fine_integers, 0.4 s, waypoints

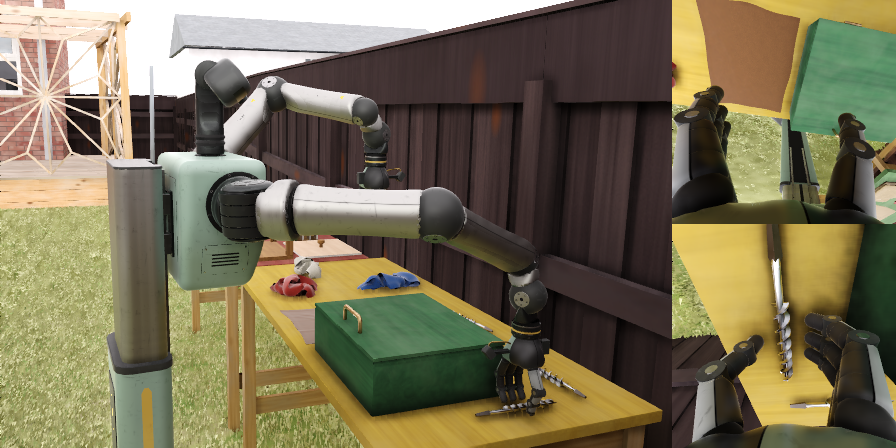R 622 -400 26, 1 -1 -100, 11 99 0, 47, tips 0 -33 145, 23 32 146, 0 32 146, -23 32 146. L 542 141 337, 0 0 -100, 0 -100 0, 126, tips 0 76 145, 23 -74 147, 0 -74 147, -23 -74 147. Base. Camera -266 -1381 634, 41 90 -18, 91 -41 1
62224,-39977,2619,1741,31304,-83,4737,0,-3332,14469,2303,3175,14629,0,3175,14629,-2303,3175,14629,54171,14093,33688,-31398,-10,37,12610,0,7573,14487,2303,-7403,14656,0,-7403,14656,-2303,-7403,14656,0,0,0

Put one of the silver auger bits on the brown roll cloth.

62270,-39933,1628,1736,31296,-85,4812,0,-3378,14476,2303,3212,14635,0,3212,14635,-2303,3212,14635,54158,14094,33695,-31407,-11,22,12610,0,7573,14487,2303,-7403,14656,0,-7403,14656,-2303,-7403,14656,0,0,0
